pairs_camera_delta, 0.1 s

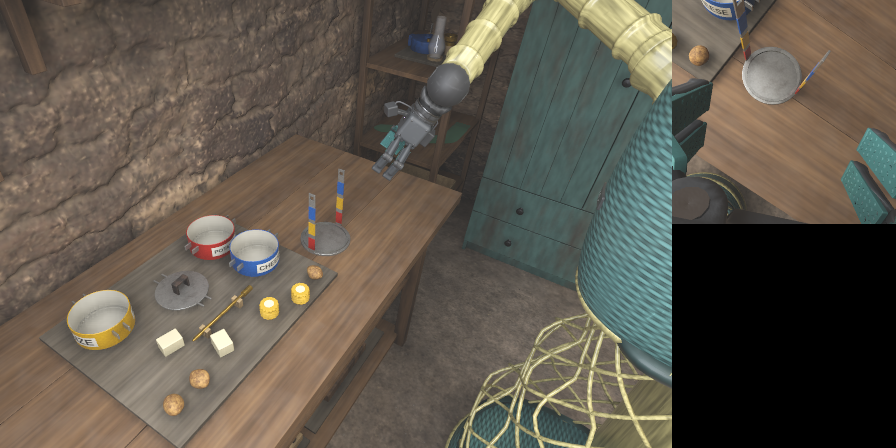R 117 -152 1086, -51 60 62, 23 -60 76, 112. Base. Camera 824, 4 -77 -63

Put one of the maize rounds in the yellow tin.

position x=+0 y=+0 z=+0 rotation rx=+0.0 ry=-0.1 rz=-0.1 | base forward=+28 left=+1 turn_left=+6.6
